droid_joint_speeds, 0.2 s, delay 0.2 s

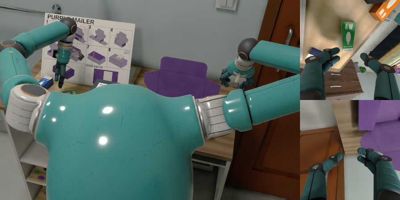R joints 57 113 -49 132 83 -59 -24, 404 -399 223, 42 -6 -90, 30 95 8, 35, tips 0 -27 145, 12 26 146, -12 26 147. L joints 85 49 -71 64 87 -104 46, 528 294 115, -28 19 -94, -94 -27 23, 50, tips 0 34 145, 12 -33 147, -12 -33 147. Torso joints 470. Base. Camera -622 -49 995, 76 -3 -64, 0 -100 4

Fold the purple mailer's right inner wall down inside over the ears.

[0.02, 0.03, 0.02, 0.01, 0.02, 0.00, -0.01, 0.72, 0.000, 0.000, 0.000, 0.000, 0.000, 0.000, 0.000, 0.000, 0.000, 0.26, 0.05, -0.16, 0.39, 0.11, 0.12, -0.25, 0.60, 0.000, 0.000, 0.000, 0.000, 0.000, 0.000, 0.000, 0.000, 0.000, -0.006, 0.000, 0.000, 0.00]
